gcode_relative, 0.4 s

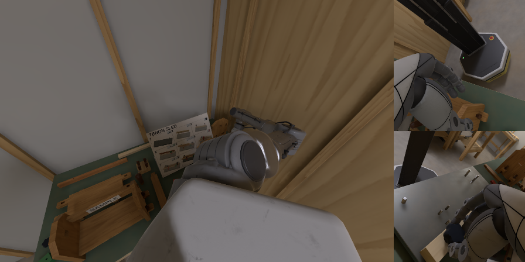R -7 -711 909, -1 0 -100, 39 92 0, 25, tips 15 30 133, 27 73 135, 6 70 134, -11 46 60. L 570 75 1139, 31 -10 -95, 94 16 29, 44, tips 14 -21 134, 25 -81 135, 7 -81 136, -11 -44 71. Base. Head -75 42. Camera 76 -86 1596, 20 -72 -67, -96 -26 0

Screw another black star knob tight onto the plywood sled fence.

T1 G91 G1 X-2.4 Y-0.4 Z-0.6 A-0.1 B0.0 C-46.0 S10.6
T2 G91 G1 X-0.3 Y0.3 Z0.2 A0.0 B0.0 C0.0 S44.0
